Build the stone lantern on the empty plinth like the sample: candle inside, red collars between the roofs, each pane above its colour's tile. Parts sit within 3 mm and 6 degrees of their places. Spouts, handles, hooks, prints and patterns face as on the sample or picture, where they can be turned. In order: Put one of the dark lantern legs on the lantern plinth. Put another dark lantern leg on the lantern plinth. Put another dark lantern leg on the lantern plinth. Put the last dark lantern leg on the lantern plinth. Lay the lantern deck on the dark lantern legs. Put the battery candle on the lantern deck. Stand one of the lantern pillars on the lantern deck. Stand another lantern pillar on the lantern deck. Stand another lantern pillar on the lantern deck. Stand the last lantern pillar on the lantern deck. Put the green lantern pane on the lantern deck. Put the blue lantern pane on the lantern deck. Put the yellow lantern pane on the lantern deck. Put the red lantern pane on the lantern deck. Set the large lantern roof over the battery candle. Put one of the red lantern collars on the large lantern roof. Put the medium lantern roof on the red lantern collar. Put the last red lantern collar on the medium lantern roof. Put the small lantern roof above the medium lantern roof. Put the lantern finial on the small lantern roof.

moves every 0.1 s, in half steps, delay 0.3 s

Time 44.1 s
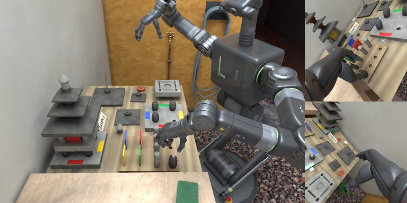C535 R494596531500600500405501469096t515488623i521606624m504606625r487607622l472604602e527588605 L517654394499600500587501451044t515483624i523424626m506424625r490460566l479461560e610622364

L502520500
L500506502500500500500
hold
hold
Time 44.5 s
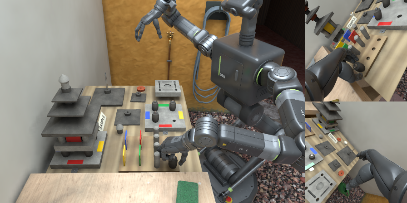C535 R494596531500600500405501469096t515488623i521606624m504606625r487607622l472604602e527588605 L518665390500600500587500451044t515483624i523424626m506424625r490460566l479461560e613626364

hold
Lt500494500i500506500m500506500
L502500502t500489500i500511500m500511500
Lt500495500i500502500m500502500
Lt500499500i500502500m500501500
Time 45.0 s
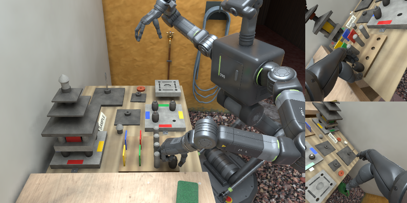C535 R494596531500600500405501469096t515488623i521606624m504606625r487607622l472604602e527588605 L517666390500600500587500451044t515483624i523424626m506424625r490460566l479461560e613626364

Lt500499499i500503499m500502499
Lt501491498i500508498m500507498r500500498l500500499
Lt501485496i499510498m500509497r500500497l501500497
Lt501483496i499509498m500508498
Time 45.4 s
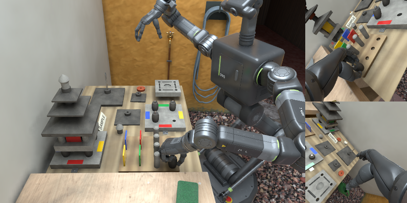C535 R494596531500600500405501469096t515488623i521606624m504606625r487607622l472604602e527588605 L517666390500600500587500451033t515477624i523430626m506429626r490460566l479461560e613627364

L502492500r500500497
L502486500r500500497l501500497
L502472504t502484496
L502460512r500500497
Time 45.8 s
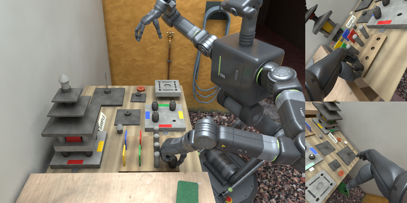C535 R494596531500600500405501469096t515488623i521606624m504606625r487607622l472604602e527588605 L517666390500600500587500451027t515475624i524433625m506433625r490460563l479461557e613627364

L504448536r500499497l500500498
L508444562
L510444584
L511446598r500499498l500499499
